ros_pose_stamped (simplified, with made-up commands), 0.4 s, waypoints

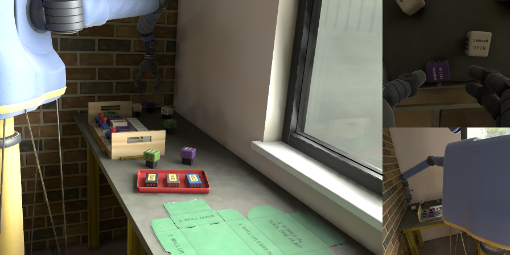R 988 -156 1000, -1 1 -100, -59 81 2, 66, tips 0 -45 176, 15 43 178, -15 43 178. Base. Camera -1278 -1197 1518, 91 31 -28, 33 -94 6
pose: {position: {x: 0.9883, y: -0.1558, z: 0.9995}, orientation: {x: 0.308, y: -0.951, z: -0.009, w: 0.005}}
gripper: {position: 0.0655}
thumb: {thumb_x: 0.0000, thumb_y: -0.0447, thumb_z: 0.1764}
index: {index_x: 0.0152, index_y: 0.0435, index_z: 0.1782}
middle: {middle_x: -0.0152, middle_y: 0.0432, middle_z: 0.1776}
base: {forward: 0.0000, left: 0.0000, turn_left: 0.000}

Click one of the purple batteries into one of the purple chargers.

pose: {position: {x: 1.0118, y: -0.1598, z: 0.9752}, orientation: {x: 0.360, y: -0.933, z: -0.003, w: 0.001}}
gripper: {position: 0.0660}
thumb: {thumb_x: 0.0000, thumb_y: -0.0450, thumb_z: 0.1764}
index: {index_x: 0.0152, index_y: 0.0438, index_z: 0.1775}
middle: {middle_x: -0.0152, middle_y: 0.0436, middle_z: 0.1777}
base: {forward: 0.0001, left: 0.0001, turn_left: 0.000}
